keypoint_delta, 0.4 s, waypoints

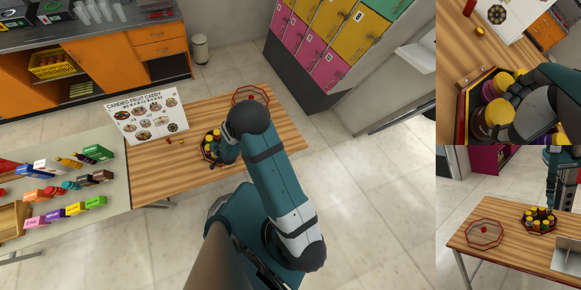R -19 844 318, 0 100 0, -47 0 88, 42, tips 15 17 124, 21 73 125, 4 74 125. Base. Head 40 66. Camera 927, 0 91 41, 100 0 0

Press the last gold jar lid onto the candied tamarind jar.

R500516500493500514507500488t502526494i499483496m500491497 B500500500
